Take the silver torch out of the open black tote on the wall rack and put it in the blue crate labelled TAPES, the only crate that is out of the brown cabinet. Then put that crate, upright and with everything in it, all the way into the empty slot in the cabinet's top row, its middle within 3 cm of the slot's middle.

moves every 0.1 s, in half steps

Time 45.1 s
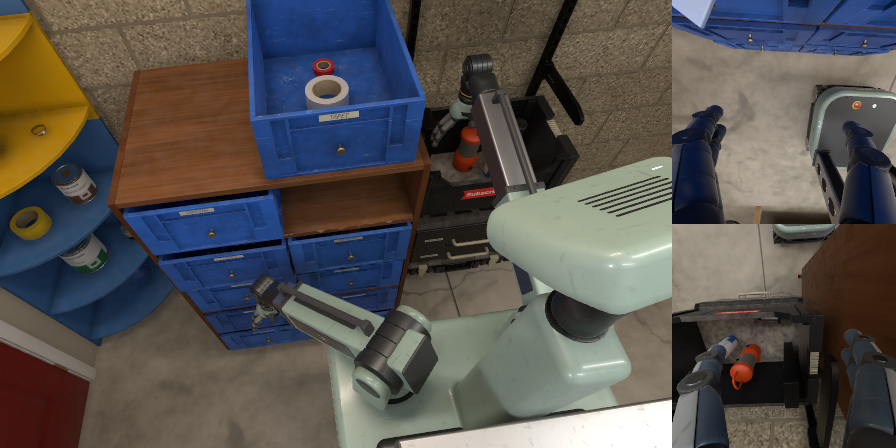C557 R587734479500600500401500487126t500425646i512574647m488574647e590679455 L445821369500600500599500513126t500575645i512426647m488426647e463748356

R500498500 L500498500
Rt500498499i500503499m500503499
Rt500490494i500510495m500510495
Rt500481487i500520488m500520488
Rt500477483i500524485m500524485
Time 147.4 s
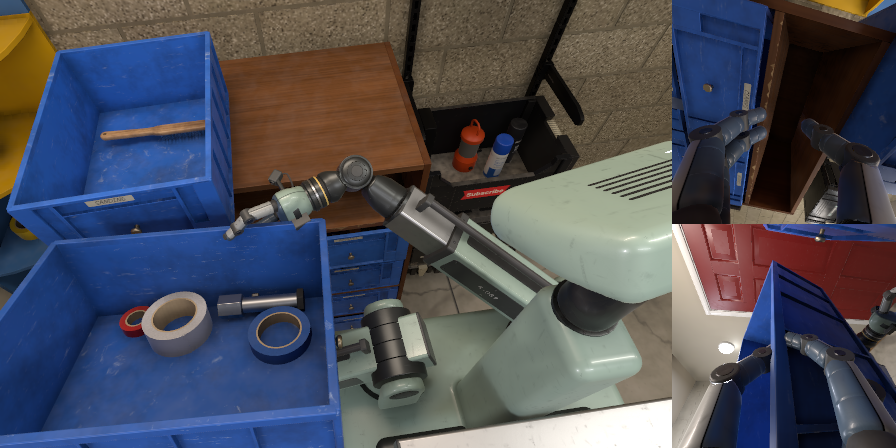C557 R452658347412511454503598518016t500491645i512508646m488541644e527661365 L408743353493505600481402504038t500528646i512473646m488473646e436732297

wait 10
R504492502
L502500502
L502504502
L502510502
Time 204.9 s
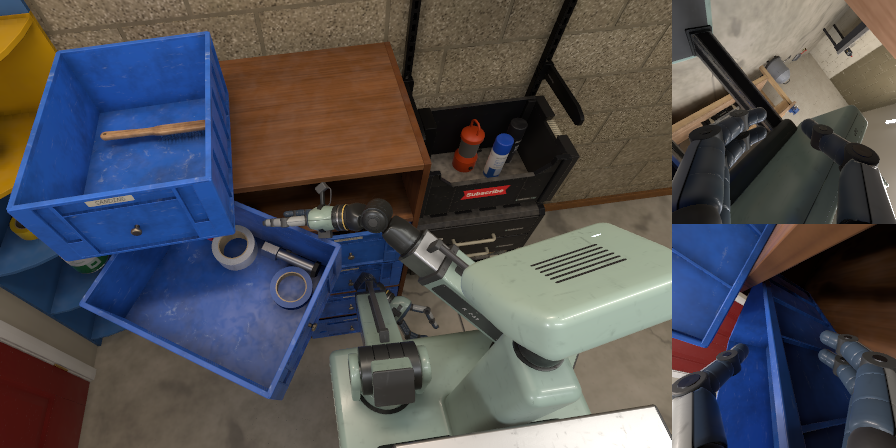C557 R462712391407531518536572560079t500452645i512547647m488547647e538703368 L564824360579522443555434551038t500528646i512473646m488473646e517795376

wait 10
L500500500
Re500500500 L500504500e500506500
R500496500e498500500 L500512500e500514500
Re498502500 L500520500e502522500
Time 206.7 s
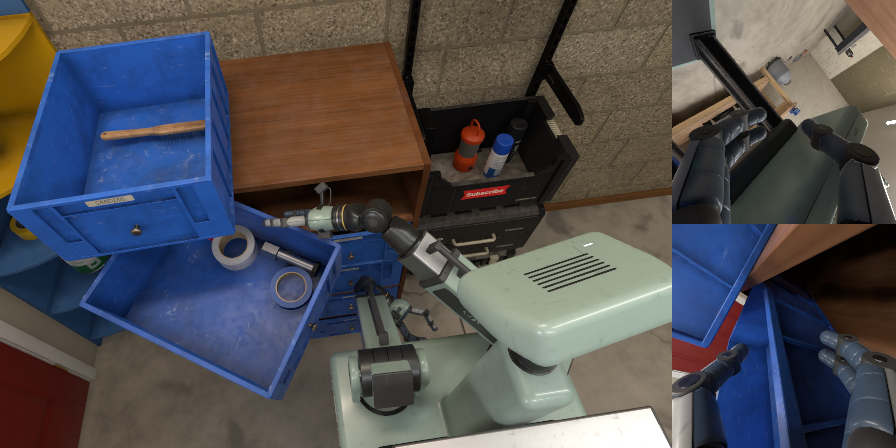C557 R462712391407531518536572560079t500452645i512547647m488547647e537704368 L564831360579522443555434550038t500528646i512473646m488473646e517801376

Re496508502 L500552500e500554500
Re496506502 L500556500e500556502
Re496508502 L500556502e500558502
Re496508502 L500556502e502558502
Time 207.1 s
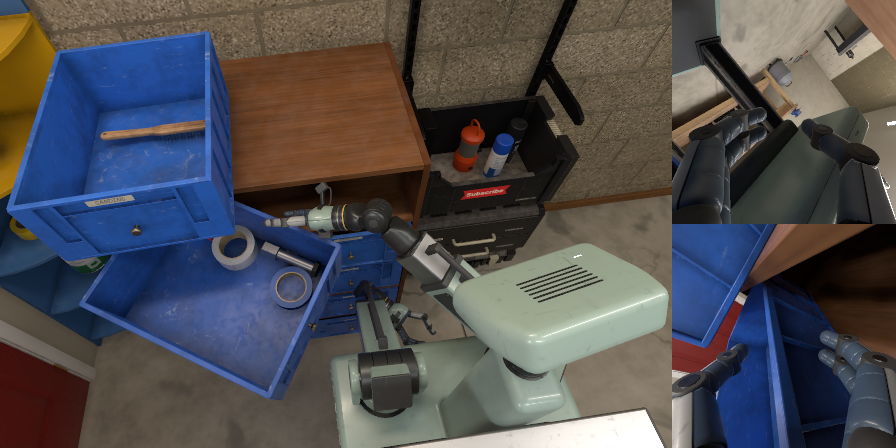C557 R462712391407531518536572560079t500452645i512547647m488547647e537705368 L564839360579522443555434550038t500528646i512473646m488473646e517810376

Re496510502 L500554502e500556500
Re494510503 L500550500e500552498
R500498500e496508502 L500544500e500546500
R500500500e496508502 L500538500e500540498
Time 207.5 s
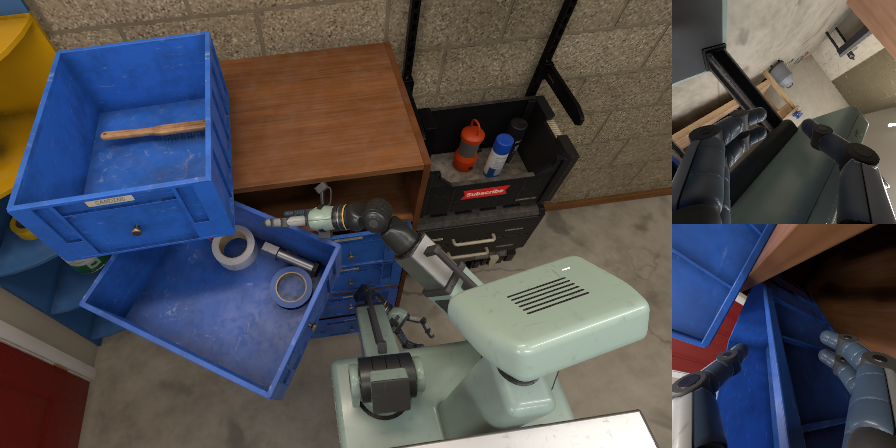C557 R462712391407531518536572560079t500452645i512547647m488547647e536706369 L564847360579522443555434550038t500528646i512473646m488473646e517818376

Re498508502 L500532500e500534500
L500524500
L500516500
hold
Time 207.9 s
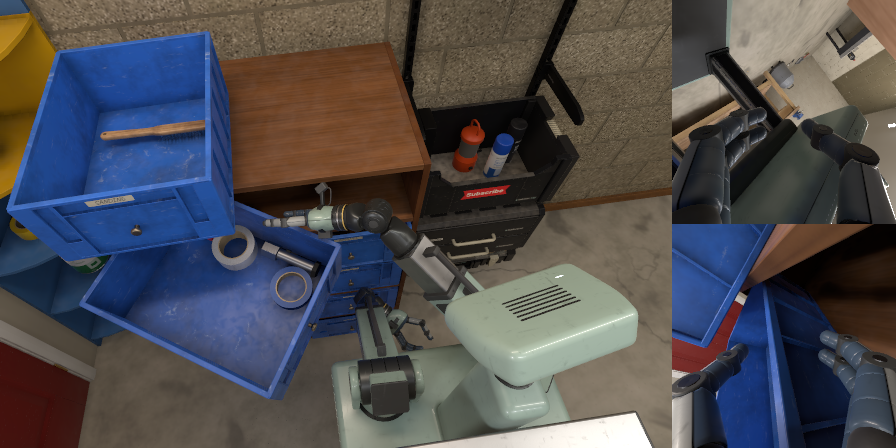C557 R462712391407531518536572560079t500452645i512547647m488547647e536707369 L564852360579522443555434550038t500528646i512473646m488473646e517823376

hold
hold
hold
hold
R498506498
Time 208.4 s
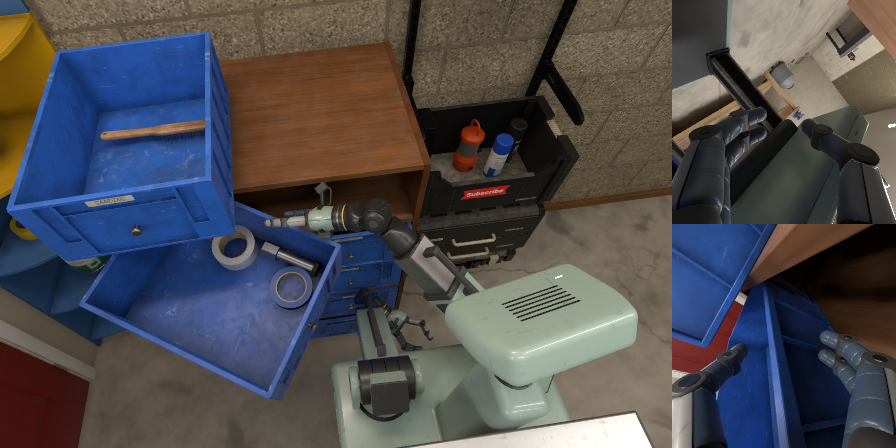C557 R462712391407531518536572560079t500452645i512547647m488547647e536707369 L564853360579522443555434550038t500528646i512473646m488473646e517823376

R494514495
R491518493
R493518493
R496512494
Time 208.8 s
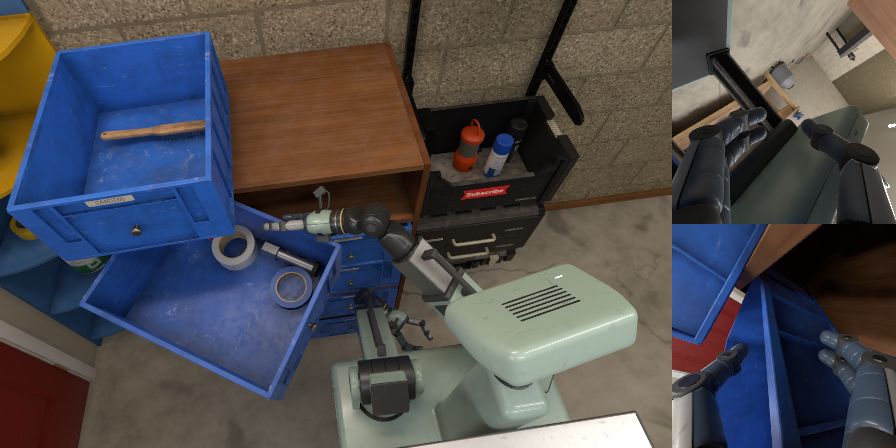C557 R461714390407531518536572560079t500452645i512547647m488547647e535709368 L564853360579522443555434550038t500528646i512473646m488473646e517823376

hold
hold
Rt500504500i500495500m500495500
hold
Ri500495500m500495500
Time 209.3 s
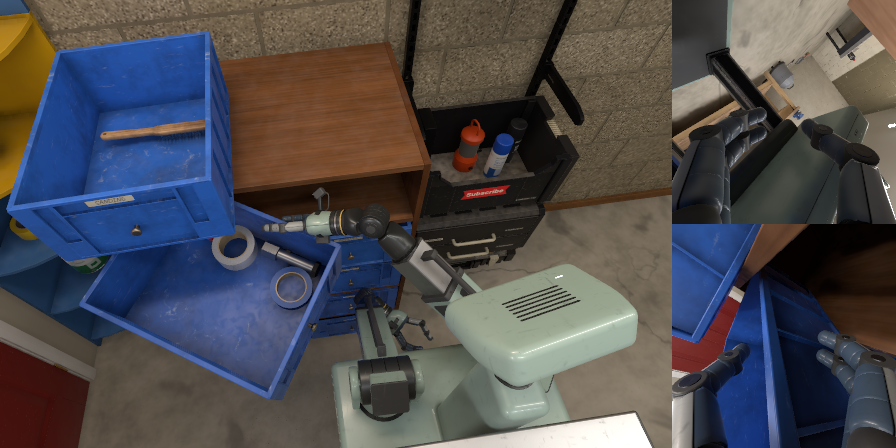C557 R461715390407531518536572560072t500455645i512544647m488543647e535710368 L564853360579522443555434550038t500528646i512473646m488473646e517823376

Rt500503500i500495500m500495500
Rt500505500i500495500m500495500
Ri500495500m500495500
Rt500505500i500495500m500495500
Rt500505500i500495500m500495500
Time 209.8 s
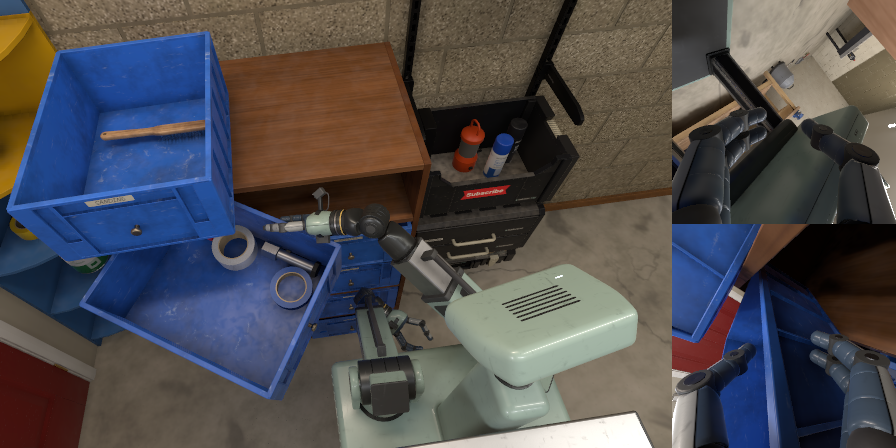C557 R461715390407532518536572560059t500461645i512537647m488536647e535710368 L564853360579522443555434550038t500528646i512473646m488473646e517823376

Rt500505500i500495500m500495500
Rt500505500i500495500m500495500
Rt500505500i500495500m500495500
Rt500505500i500495500m500499500
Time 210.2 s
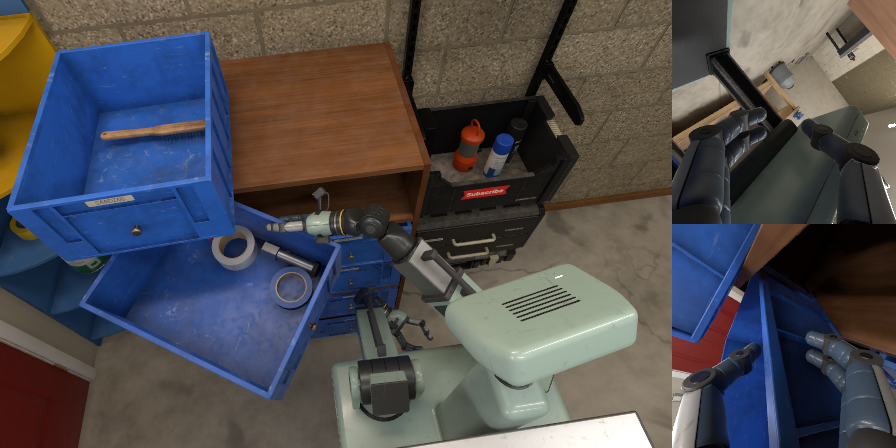C557 R461715390407532518536572560048t500467645i512531647m488532647e535710368 L564853360579522443555434550038t500528646i512473646m488473646e517823376

Rt500505500i500495500
Rt500505500i500495500m500501500
Rt500505500i500495500
Rt500505500i500495500
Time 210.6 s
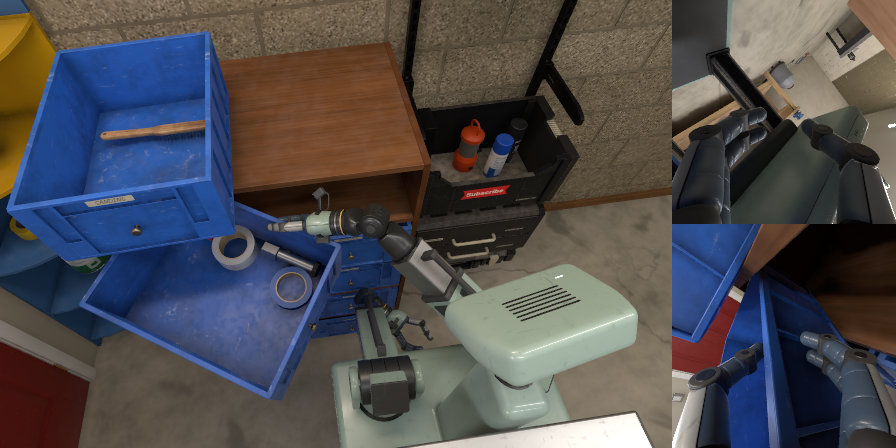C557 R461715390407532518536572560039t500473645i512525647m488533647e535710368 L564853360579522443555434550038t500528646i512473646m488473646e517823376

Rt500505500i500495500
Rt500505500i500495500
Rt500505500i500495500
Rt500505500i500495500
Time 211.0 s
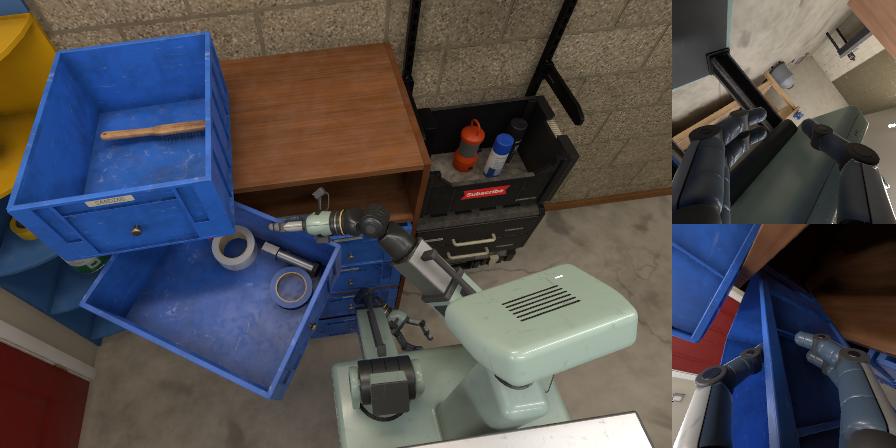C557 R461715390407532518536572560031t500478645i512520647m488533647e535710368 L564853360579522443555434550038t500528646i512473646m488473646e517823376

Rt500504500i500495500
Rt500504500i500495500
Rt500504500i500494500
Rt500504500i500494500
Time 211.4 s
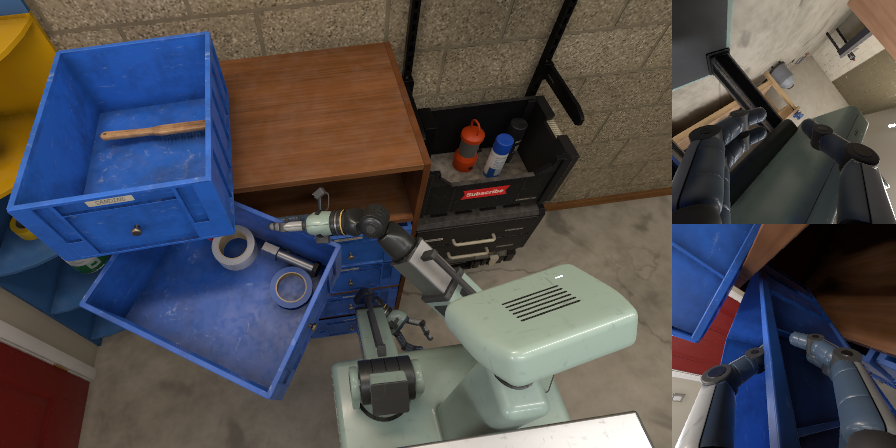C557 R460715390407532518536572560023t500483646i512513647m488533647e535710368 L564853360579522443555434550038t500528646i512473646m488473646e517823376

Rt500499500i500494500
Ri500494500
Ri500494500
Rt500506498i500496498m500496499
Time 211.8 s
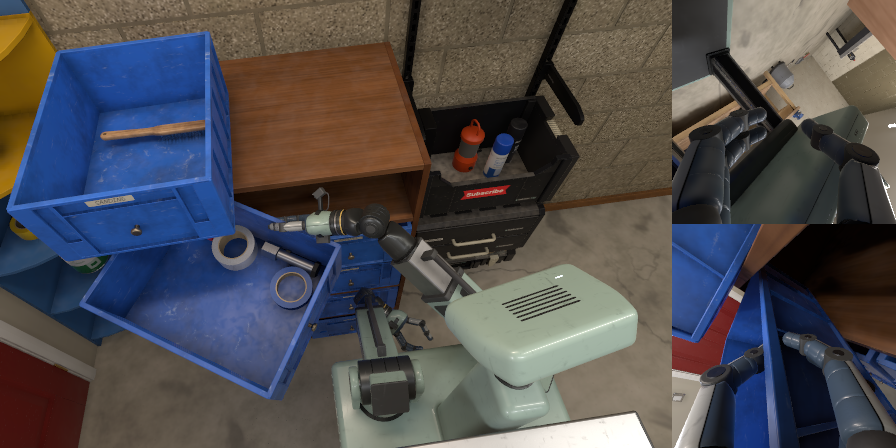C557 R461715390407532518536572560020t500482645i512506647m488533647e535710368 L564853360579522443555434550038t500528646i512473646m488473646e517823376

Rt500516494i500491495m500488498
Rt500520491i500488493m500484496
Rt500520491i500489494m500482496
Rt500521490i500488494m500479495
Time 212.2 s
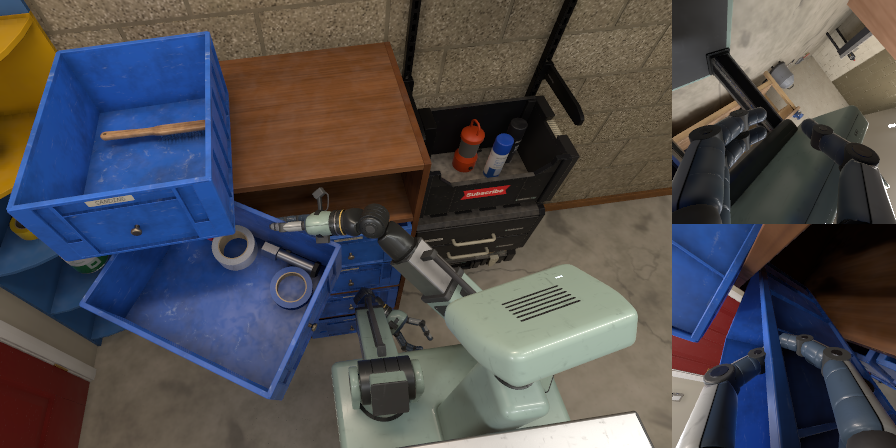C557 R460715390407532518536571560012t500487644i512502644m488531646e535709368 L564853360579522443555434550038t500528646i512473646m488473646e517823376

Rt500523488i500487493m500478494
Rt500522488i500487492
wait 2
R502498504496500504500
R503496506495500506500
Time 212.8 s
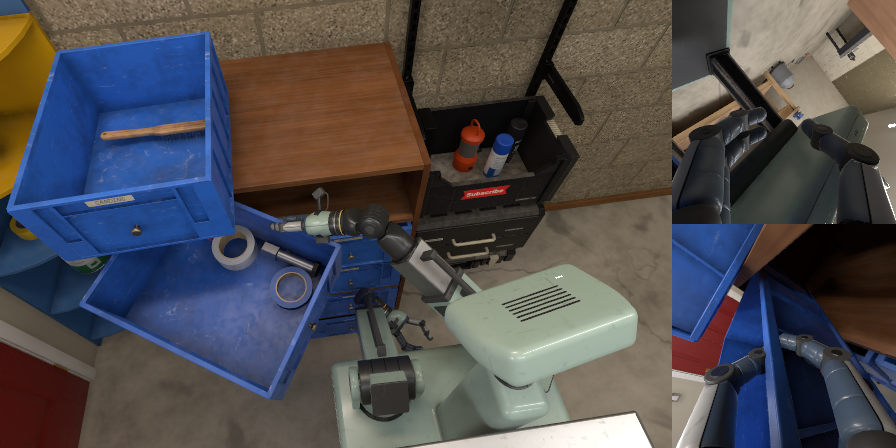C557 R460715390407532518536571561012t500488644i512502644m488531646e535709368 L564853360579522443555434550038t500528646i512473646m488473646e517823376

R503496508493498509500
R505494510491498509500
R505492512491498511500
R503490514489498511500
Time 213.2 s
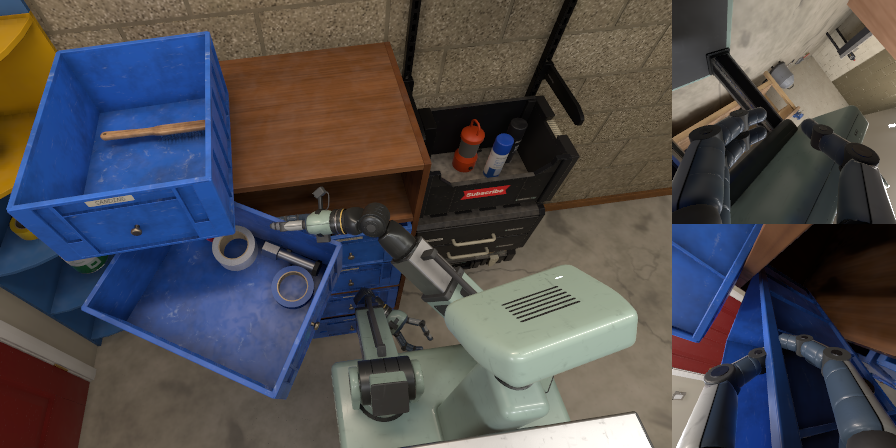C557 R461715390406531517534572560012t500487644i512502644m488532646e535710369 L564853360579522443555434550038t500528646i512473646m488473646e517823376

R503486514487500513500
R501484514485500513500
R501482514483502515500
R501480512481502518500
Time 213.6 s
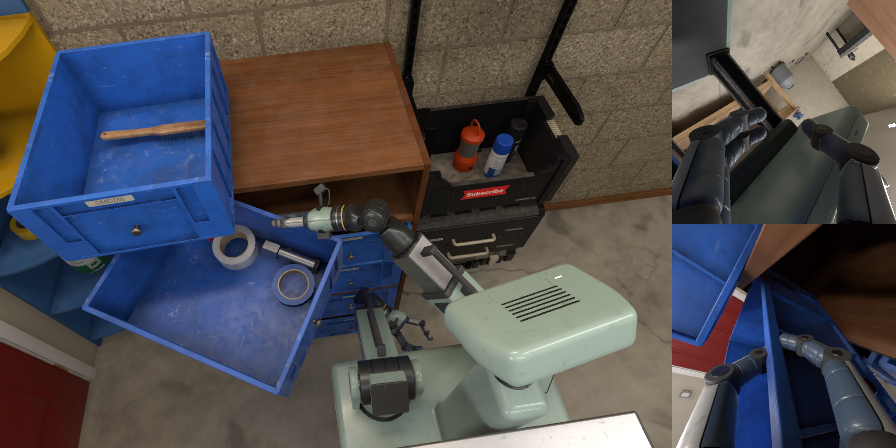C557 R461714392406530514532574559013t500488644i512502644m488533646e536710371 L564853360579522443555434550038t500528646i512473646m488473646e517823376

R503480510481502518500
R503478510481502518500
R503476506481502516500
R502476504481502516500t500519489i500483491m500475495
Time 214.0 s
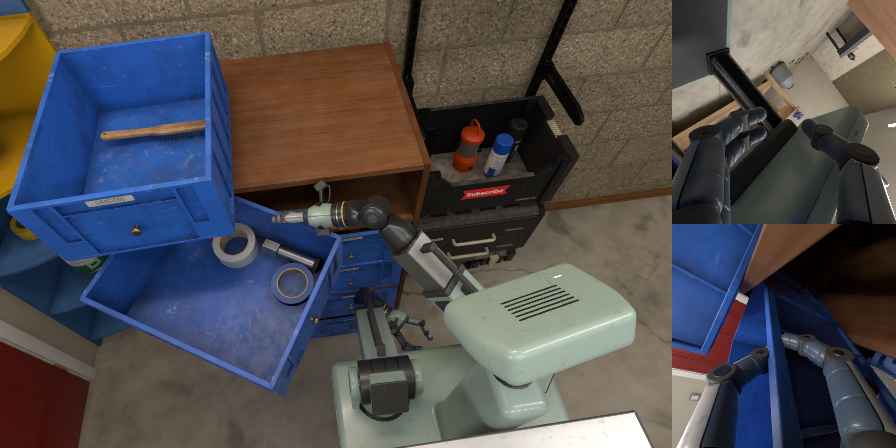C557 R460713393405529514531578554013t500490644i512505644m488536645e536709373 L563853360579522443555434550038t500528646i512473646m488473646e517823376

R502476500483502515500
R502474500481502518500
R502478498480502520500
R504480498480502522500
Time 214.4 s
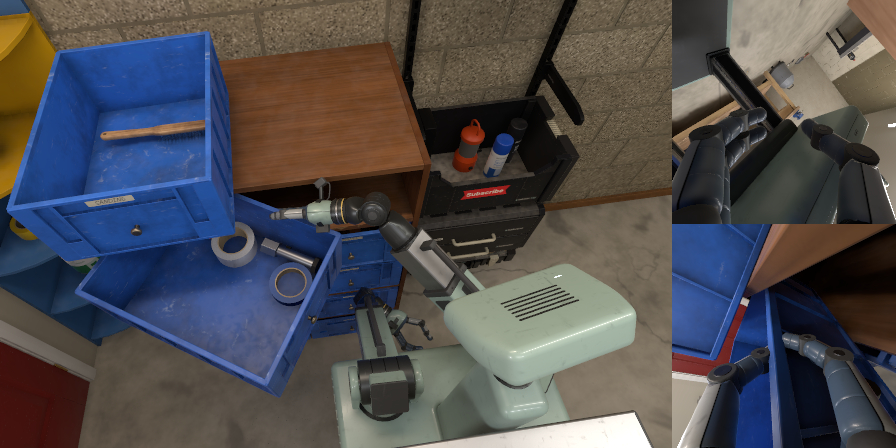C557 R460710394405528514531581550014t500490644i512505645m488537645e535707373 L563853360579522443555434550038t500528646i512473646m488473646e517823376

R504484498482502522500
hold
R502488498488500519500t500517490i500481489
R502490498490500519500
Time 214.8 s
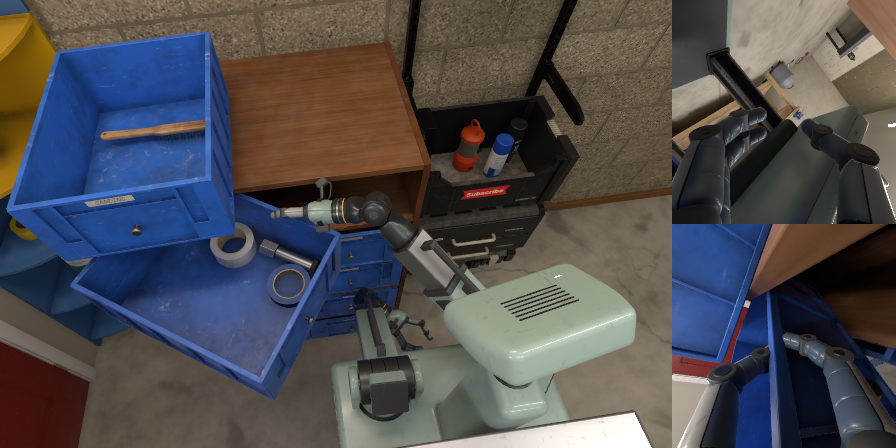C557 R460709393404526513529584546014t500490644i512505645m488537645e536707373 L563853360579522443555434550038t500528646i512473646m488473646e517823376

R502490498490500519500
hold
hold
R510490497489502517500 L491490511500492500500
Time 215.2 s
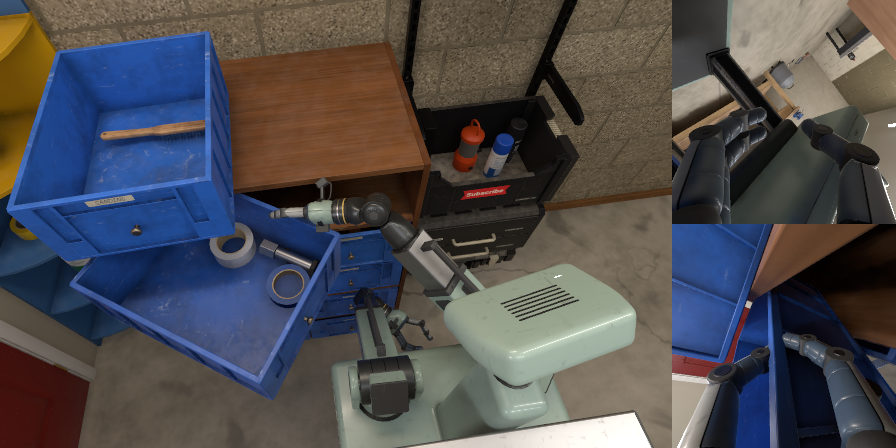C557 R460709393404525513528584546015t500490644i512505645m488538645e536708373 L563853360579522443555434550038t500528646i512473646m488473646e517823376

R516490497489504515500 L478480522500484502500
R524490496489508515500 L457474536502476502500
R528488496489508515500t500521487i500483491 L440472547504468502500
R532488495489510515500 L421472557506462501500
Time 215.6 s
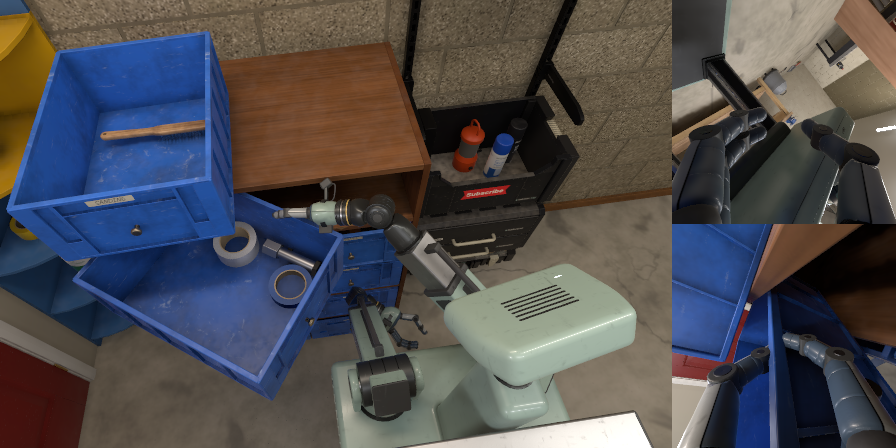C557 R462709393404525515529585545015t500490644i512506645m488538645e538708372 L559850364583523450551434555038t500528646i512473646m488473646e511820375

R538488495487512513500 L403474563508456503500
R544490496487514513500 L391474564510454503500
R550490500487516513500 L381472562512452505500
R555490505489516513500 L374470557515452507500
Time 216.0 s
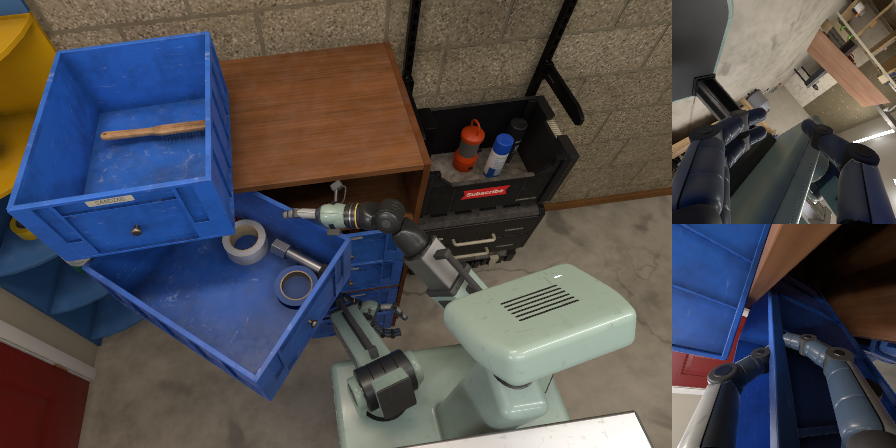C557 R469709393406526522533585541015t500490644i512506645m488538645e543708368 L542846375593526475536431563038t500528646i512473646m488473646e494815372

R561490509489518515500 L370468551515452507500
R565492512489520515500 L369466541515452507500
R569492514491522515500 L371464535514452505500
R570490516491522515500 L374460527514450503500
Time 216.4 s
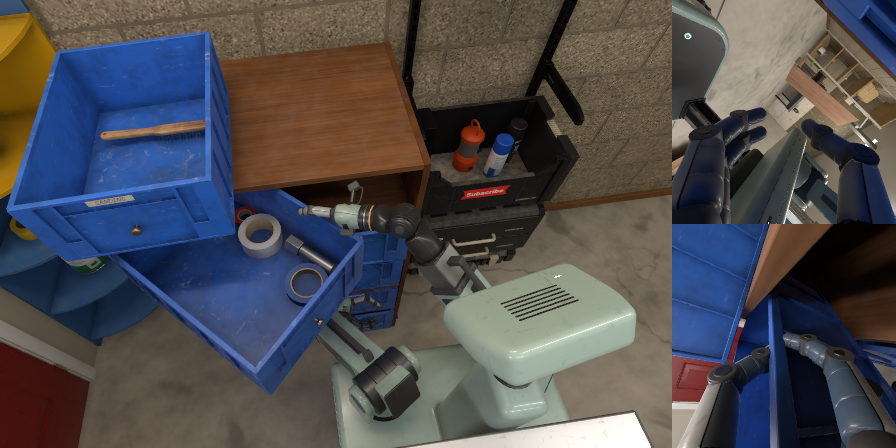C557 R477709395408526530536585537015t500490644i512506645m488538645e550709365 L524841382595530499524428565038t500528646i512473646m488473646e478810365

R568490516491524515500 L379460520516450501500
R562490517491524515500 L381458512516452499500
R554490517491524515500 L384456506518452496500
R544492516493524515500 L384456500518452496500
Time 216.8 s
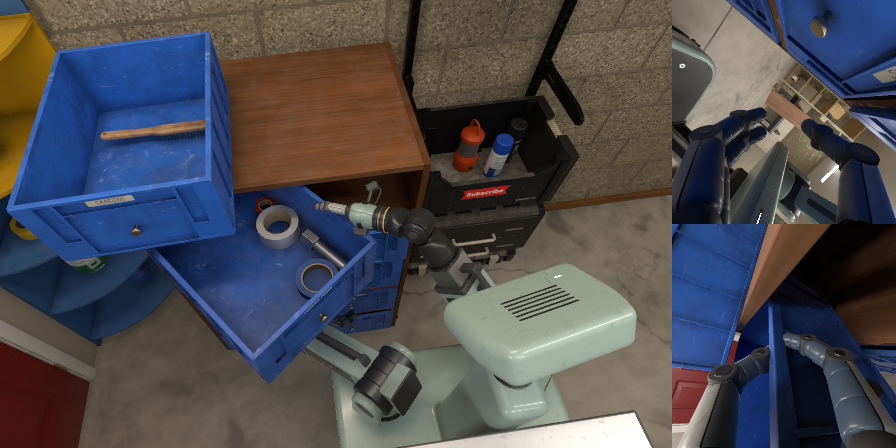C557 R488709398413527542542585531015t500490644i512506645m488538645e556709361 L502835386591529530505421562038t500528646i512473646m488473646e465806355

R535492515493524515500 L385454492520452498500
R527492514493524517500 L382452486520452498500
R521490514493524517500 L380446482522454500500
R517490513493524517500 L378440478522454500500
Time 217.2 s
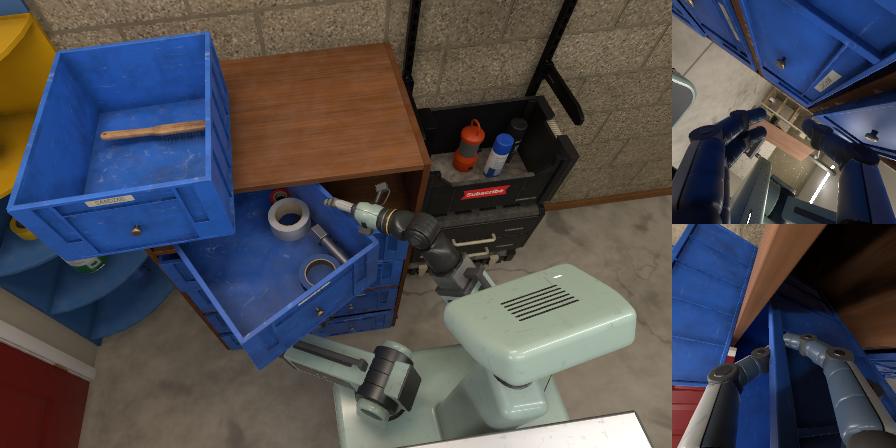C557 R493709401420528553546585525015t500490644i512506645m488538645e557709358 L483827385580523555489415552038t500528646i512473646m488473646e455803342

R515490511495524516500 L378434476524456504500
R513490509495524516500 L377428470525458506500
R515490509497524516500 L379424466525460508500
R517490509497524516500 L382420460525462508500
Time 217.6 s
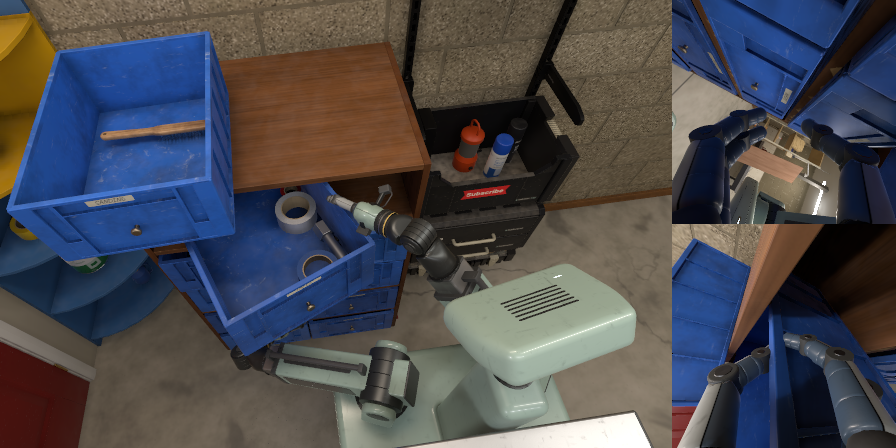C557 R495709403428529563550585518015t500490644i512506645m488538645e555708355 L463817381565517574481409537038t500528646i512473646m488473646e447798330

R521492510498522518500 L386418454525464510500
R531492513498522518500 L389416445523464512500
R540494517498518518500 L392414439523466514500
R546494520497516516500 L398412434521466516500
